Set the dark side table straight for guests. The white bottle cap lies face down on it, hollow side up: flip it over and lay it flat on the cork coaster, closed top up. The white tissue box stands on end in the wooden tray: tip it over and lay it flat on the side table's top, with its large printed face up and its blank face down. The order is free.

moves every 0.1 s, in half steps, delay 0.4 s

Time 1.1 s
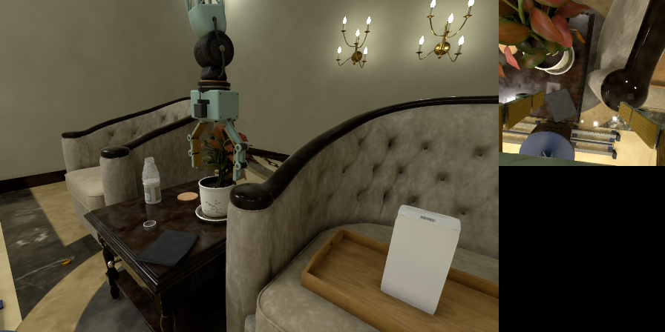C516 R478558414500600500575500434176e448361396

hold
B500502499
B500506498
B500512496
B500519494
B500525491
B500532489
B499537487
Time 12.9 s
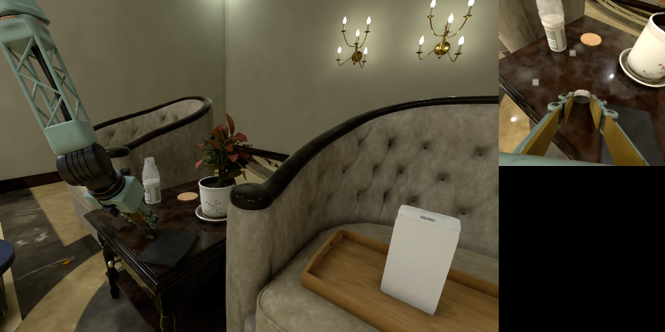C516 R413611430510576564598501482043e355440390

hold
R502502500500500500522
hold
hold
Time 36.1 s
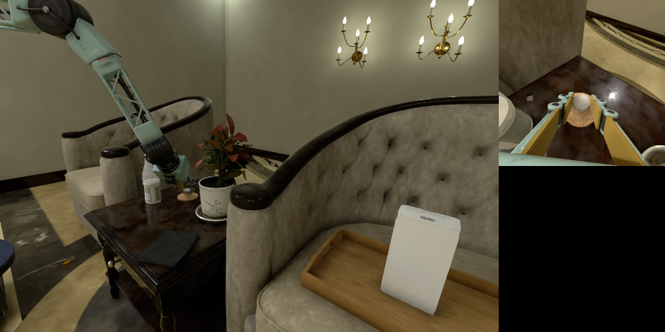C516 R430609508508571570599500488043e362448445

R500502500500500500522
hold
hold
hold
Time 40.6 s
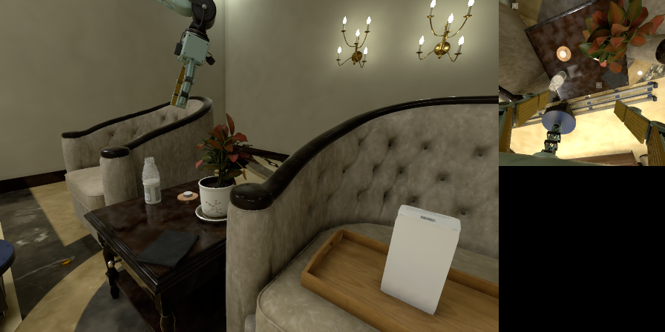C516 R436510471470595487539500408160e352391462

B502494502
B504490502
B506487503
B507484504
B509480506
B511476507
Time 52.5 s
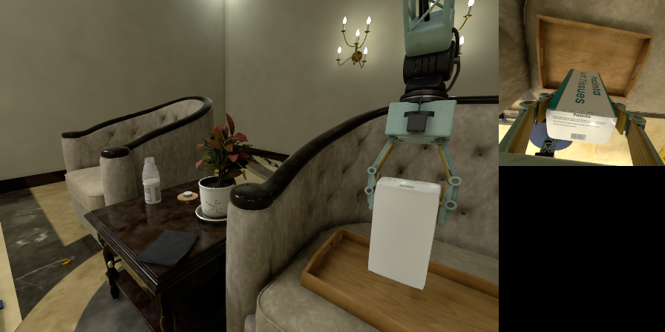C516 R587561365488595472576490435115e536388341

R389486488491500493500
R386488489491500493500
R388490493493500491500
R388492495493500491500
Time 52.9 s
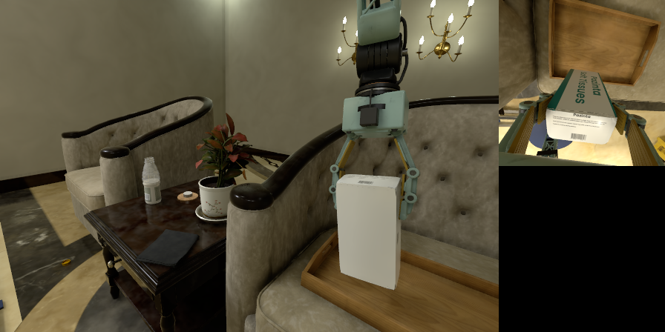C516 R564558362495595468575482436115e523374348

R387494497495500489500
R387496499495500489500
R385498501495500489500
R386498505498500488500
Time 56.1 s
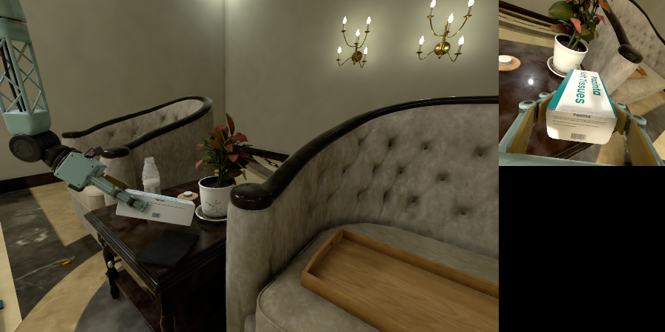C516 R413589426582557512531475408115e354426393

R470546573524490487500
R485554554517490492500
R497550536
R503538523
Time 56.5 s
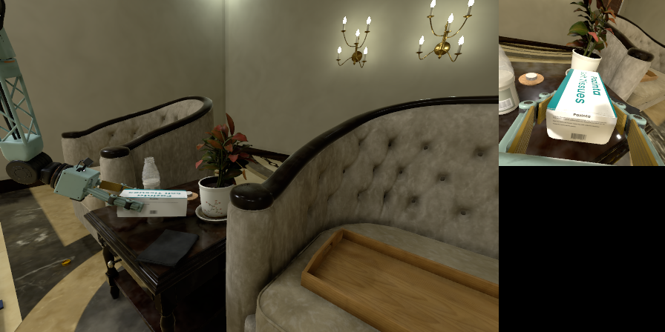C516 R401598447588540524530492405115e344457389

R505520511
hold
hold
hold
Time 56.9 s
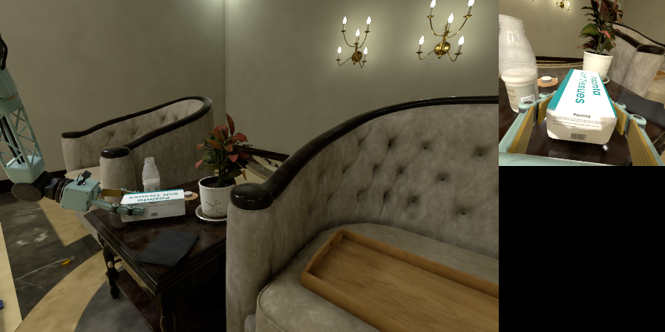C516 R397608457590532530532500405115e345475386

hold
R502498500500502498500
R502502500
R500506500
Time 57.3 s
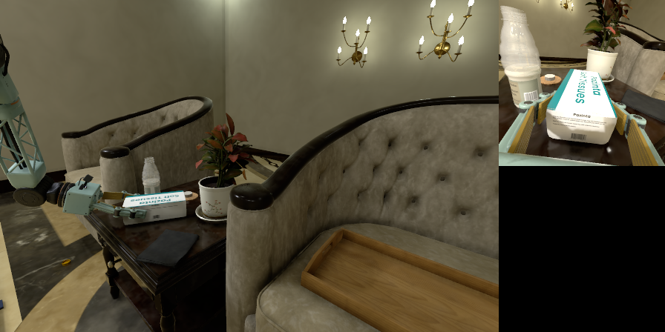C516 R397609458589533532534500406115e345474386

R500510500
R500510500
R500510500
R500510500500498500500
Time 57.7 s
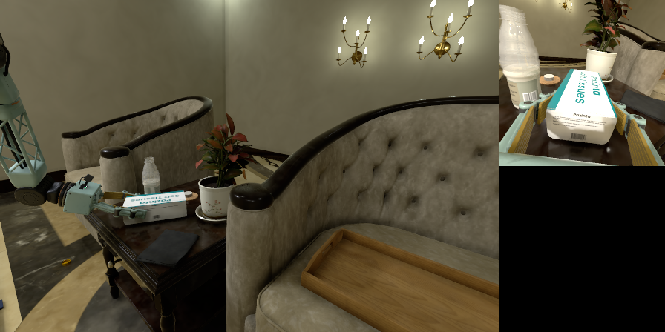C516 R398610458589533531533500406115e345476386

R500500500
hold
R500498500
hold
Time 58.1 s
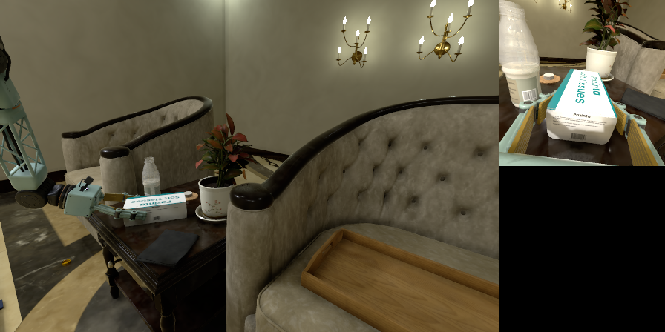C516 R398611458589532531533500406116e345478385

hold
hold
R500500500500500500524
hold
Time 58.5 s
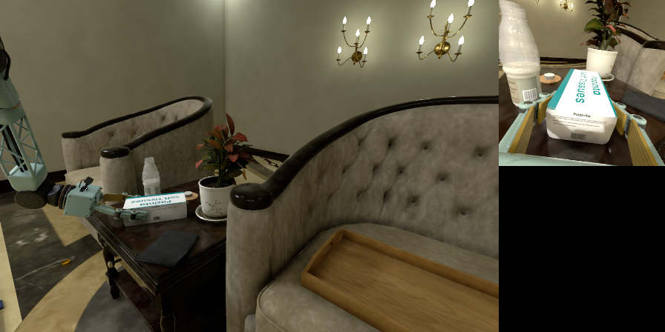C516 R398611458589532532534500406115e345477386

hold
hold
hold
hold
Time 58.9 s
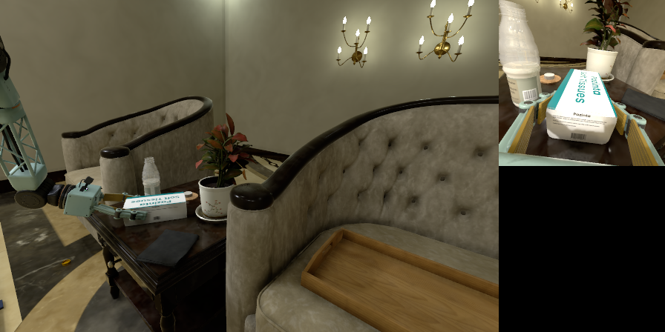C516 R398611458589532532534500406116e345477386

R496498498
R481488493
R463476487500500500504
R442458480
R432442477500502500511
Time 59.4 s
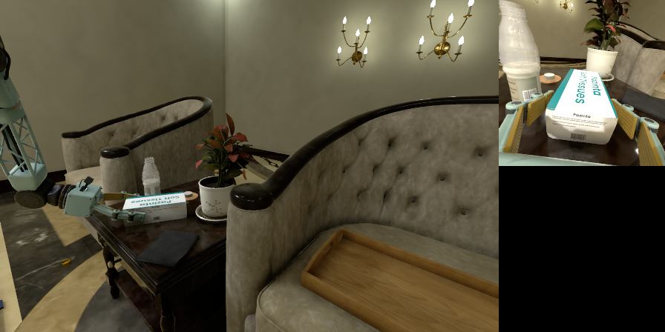C516 R398611458589532532534500406140e345477386

R434422477
R440412480498502500506
R444406481
R448410483498504500503
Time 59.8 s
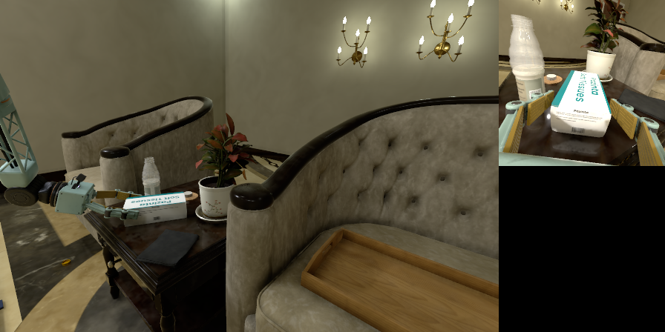C516 R391607455589532533534500406141e340472384

R459428487
R473450490
R488476496
hold
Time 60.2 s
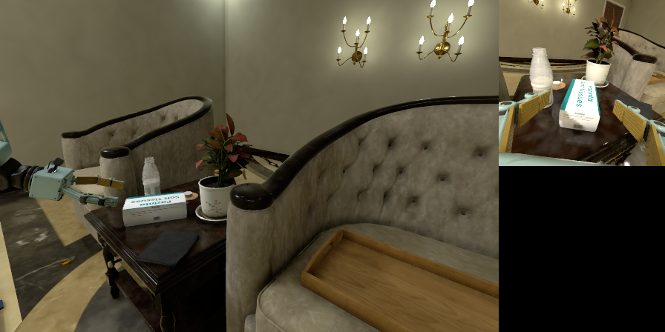C516 R377587450588533534536500407159e328449380

hold
hold
hold
hold
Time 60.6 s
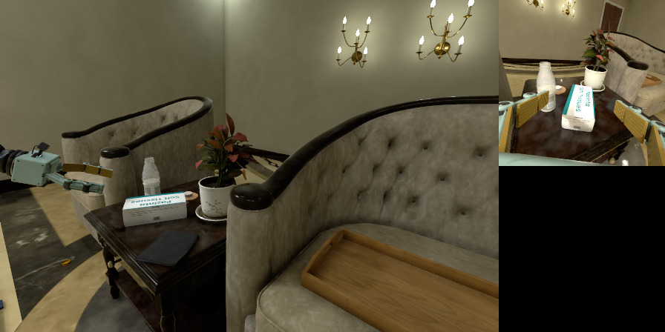C516 R372578448588534533535500406160e326443379

hold
hold
hold
hold
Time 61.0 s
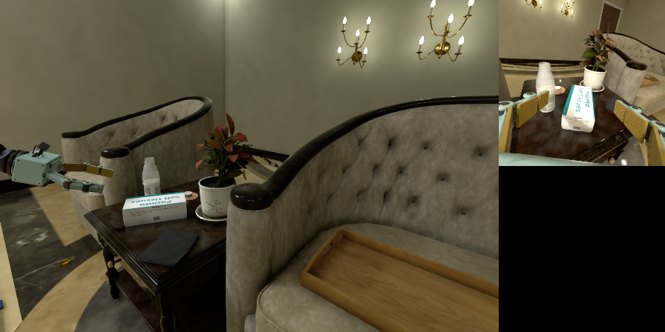C516 R372579449589533532534500406160e326445379

hold
hold
hold
hold
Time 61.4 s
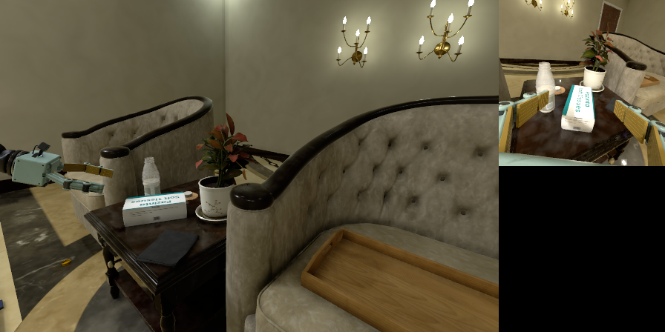C516 R372579449589533532534500406160e326445379

hold
hold
hold
hold
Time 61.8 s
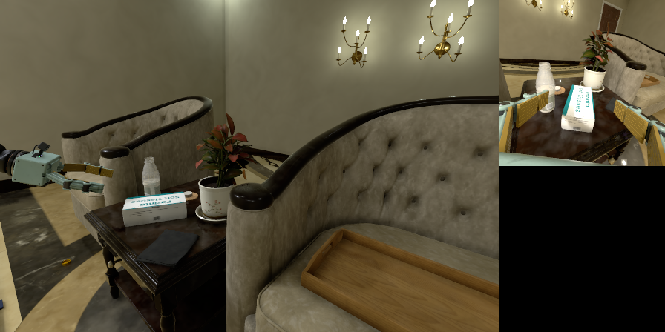C516 R372579449589533532534500406160e326445379

done
